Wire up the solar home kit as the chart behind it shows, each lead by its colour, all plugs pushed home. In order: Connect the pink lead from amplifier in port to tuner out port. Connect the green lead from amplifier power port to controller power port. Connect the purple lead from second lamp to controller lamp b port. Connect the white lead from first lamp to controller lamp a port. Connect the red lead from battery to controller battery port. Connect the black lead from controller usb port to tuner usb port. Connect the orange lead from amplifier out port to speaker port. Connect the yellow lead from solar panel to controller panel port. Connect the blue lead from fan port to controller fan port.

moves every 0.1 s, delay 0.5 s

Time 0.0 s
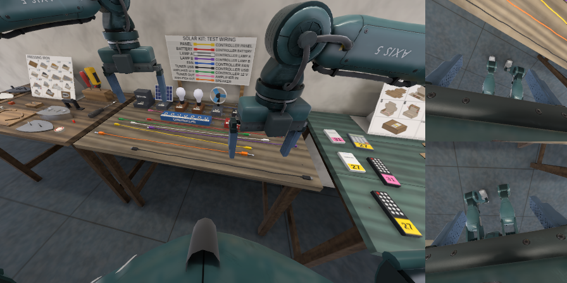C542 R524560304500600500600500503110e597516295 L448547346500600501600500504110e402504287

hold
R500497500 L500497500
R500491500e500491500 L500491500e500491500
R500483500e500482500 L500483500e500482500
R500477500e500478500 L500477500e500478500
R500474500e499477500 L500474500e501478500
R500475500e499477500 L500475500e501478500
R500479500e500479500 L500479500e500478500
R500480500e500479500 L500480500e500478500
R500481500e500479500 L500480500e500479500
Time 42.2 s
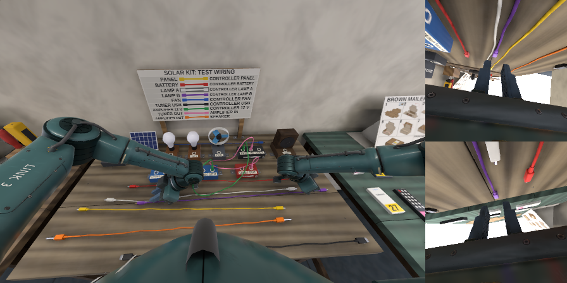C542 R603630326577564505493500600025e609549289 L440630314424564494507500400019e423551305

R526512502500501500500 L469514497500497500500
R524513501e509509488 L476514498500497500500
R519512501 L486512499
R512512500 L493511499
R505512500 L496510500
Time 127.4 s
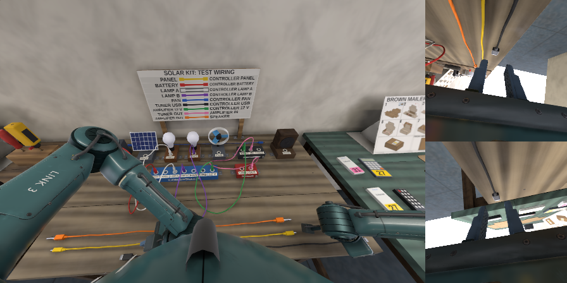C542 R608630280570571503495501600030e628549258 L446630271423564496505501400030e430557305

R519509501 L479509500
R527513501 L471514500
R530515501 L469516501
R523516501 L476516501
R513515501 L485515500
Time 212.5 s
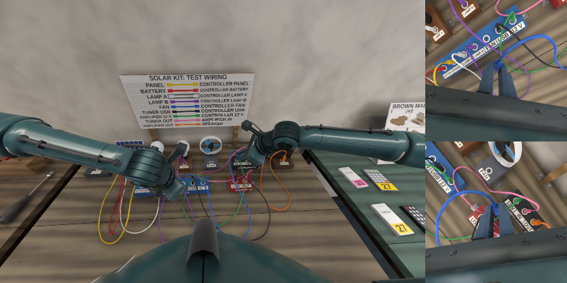C542 R523604345460581543546477586010e612546287 L468606313506592540575522437010e394532292

R475509518502513513500 L499514513510491487500
R484520511503513512500 L500521506510492488500
R493527505503512510500 L500524501509492489500
R499531502502509508500 L501526499507494491500
R500530500501506506500 L501526500505496494500
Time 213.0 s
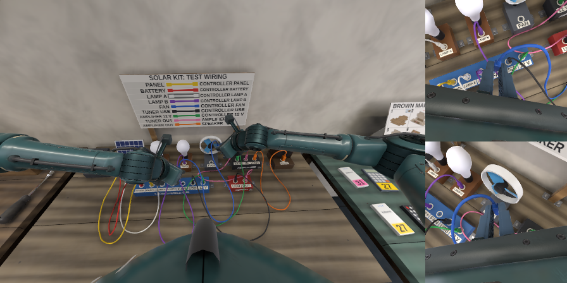C542 R503605357455569557569487571010e598556297 L466607329517580558588514455010e386539286

R501524500 L501522500e504516499
R501517500 L500516500e503508501
R500507500 L500508499500500500500e500503500
hold
R500500500
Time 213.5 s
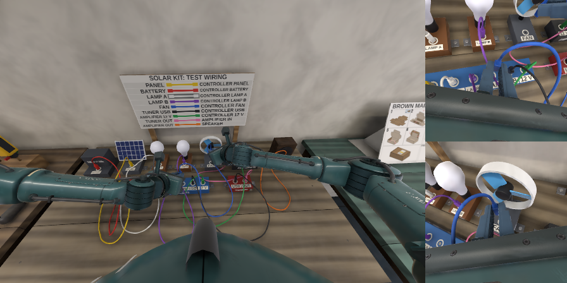C542 R497618362455558568583499556010e590573296 L466619331522566572595501469010e384555282

hold
hold
hold
R501505500 L499505501
R501509499 L499509502
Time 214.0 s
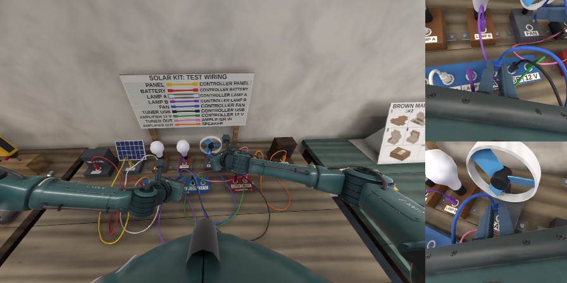C542 R497623361455557569584500554010e588579293 L466625331523564573595500470010e385560281

R500510499 L499510502
R500508500e498501500 L500509501
R500508500 L500508500
R501507500 L500507499
R500507499 L500507499
R500508500 L500508501
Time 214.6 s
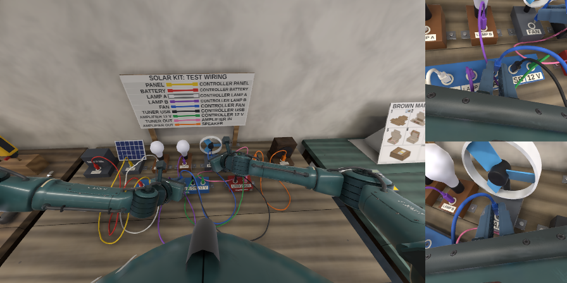C542 R498626361455557569584500554010e588580292 L466627332523564573595500470010e385561281

R500507500 L500507501
hold
hold
R500508500 L500508501
R500511500 L500511500
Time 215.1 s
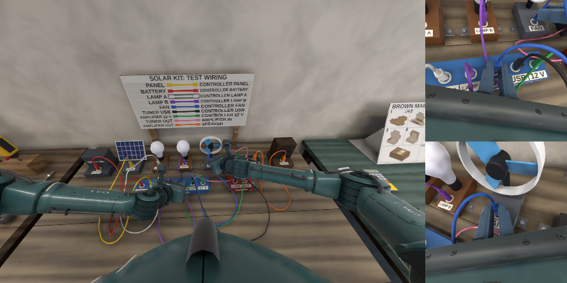C542 R498629362455556569584500554010e587581292 L466631332523564574595500470010e386564281

R500513500 L500513501
R500515500 L500514501
hold
R500510500
R500507500 L500508501
R500503500 L500504501
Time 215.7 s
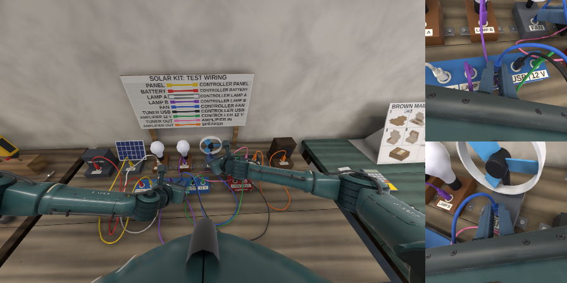C542 R497630362455556570584500554010e587582292 L466631332523563574595501470010e386565281

R500501500 L500502501e501495504
R500500500 L500500501
R500499500
hold
hold
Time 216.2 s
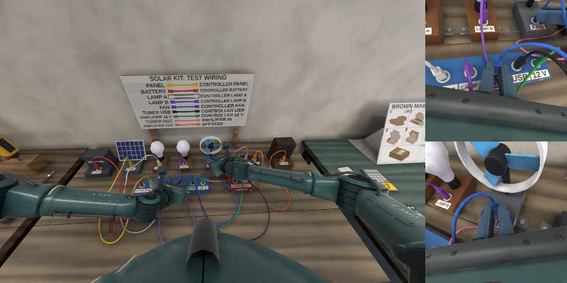C542 R498631362455556570584499554010e587583292 L466632332523563575595501470010e386566281

R500499500500500500510 L500500500500500500510
R500499500500500500509 L500500500500500500509
hold
hold
R502498498 L500498499
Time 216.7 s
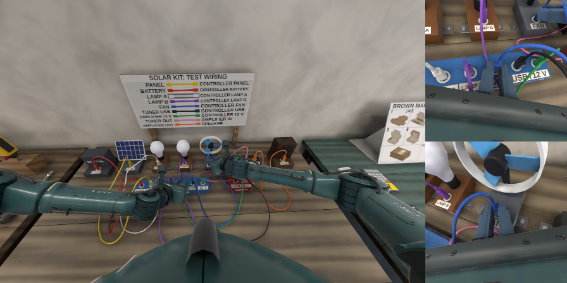C542 R498630361456557569584500554010e587582292 L466632331523564573595500470010e386564281

R504494495 L499492497
R507486491 L497483494
R510478486 L495475490
R517474483499499499500e524482496 L490470487500501500500e485481489
R525473483498498498500e530475494 L482470484499502500500e478476481
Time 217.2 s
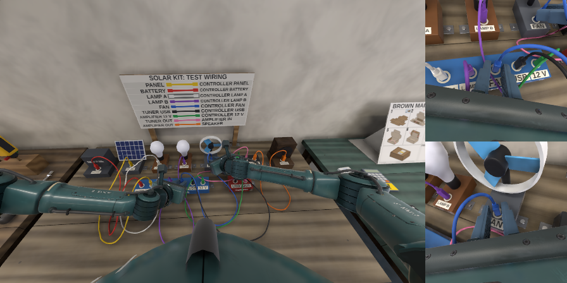C542 R498630361455557569584500554019e587582292 L466632331523564573595500470019e386564281

R532475484498496498500e535470489 L473473483498503501500
R538476485497494497500 L465475482497504502500
R542477485496493497500 L461477481497505502500
R544478484496493497500 L459480480497505501500
R546482484496493496500 L458483480497505501500
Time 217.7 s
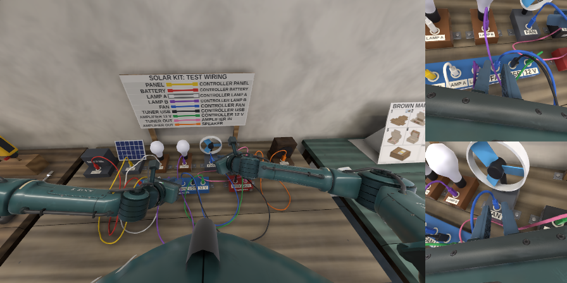C542 R504620354455558568583500555019e595577290 L462620326524565573595500469019e381558278

R548485484496493496500 L457485479497505501500
R548487484496493497500 L457486479497505501500
R549488484496493496500 L456487479497504501500
R549489484496493496500 L455488479497505502500e511500434
R549489484496493496500 L455489479497505502500e514496445
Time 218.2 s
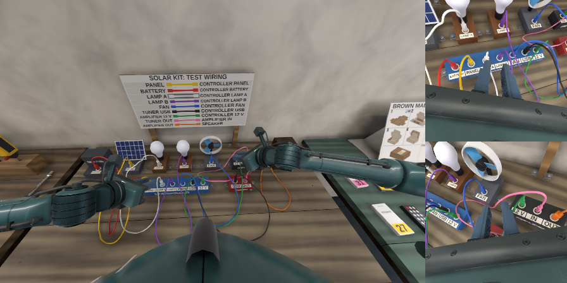C542 R525607346452564559577499564019e614559280 L442607316527569567592501461019e365545251

R549488485496493497500 L455488479497505502500e516496453
R548487485497493497500 L457488479497505502500e516498462
R541490487497494497500 L464489482498505501500e514502472
R530493490497496498500 L474493487498504500500
R518496495 L484496493
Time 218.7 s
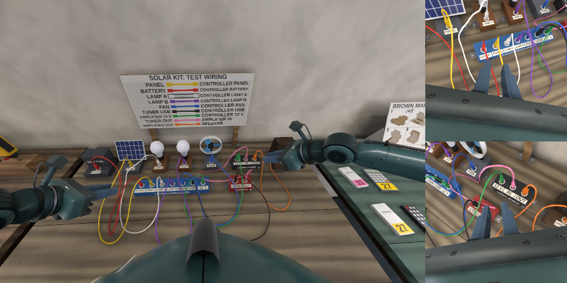C542 R551600336450572548569499573019e628545259 L418599305532573560588500453019e365543210

R508498498 L493499497499501501500
R502500500
hold
hold
hold
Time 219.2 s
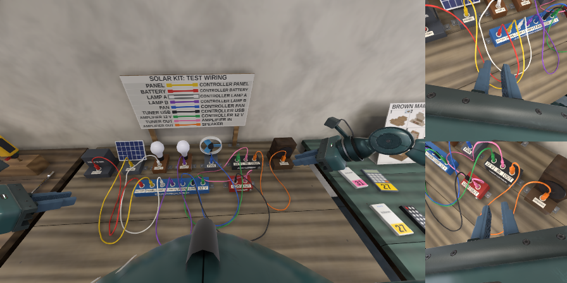C542 R572595329449576539561500579019e631541242 L399595296535576555585500447019e372543191

hold
R500501500
hold
hold
hold
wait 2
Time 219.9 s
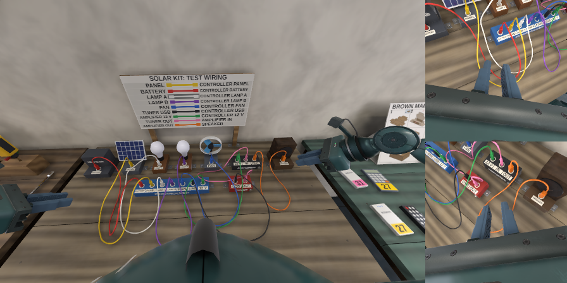C542 R573595329449576539561500579019e632541240 L398595295534577554584500446019e373543191

hold
hold
hold
hold
hold
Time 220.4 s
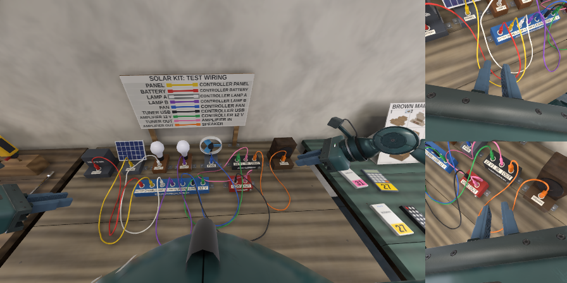C542 R573595329449576539561500579019e632541241 L398595295534577554584500446019e373543191

hold
hold
hold
hold
hold
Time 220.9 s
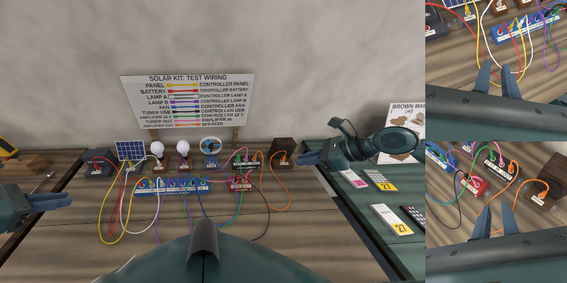C542 R573595329449576539561500579019e632541241 L398595295534577554584500446019e373543191

done
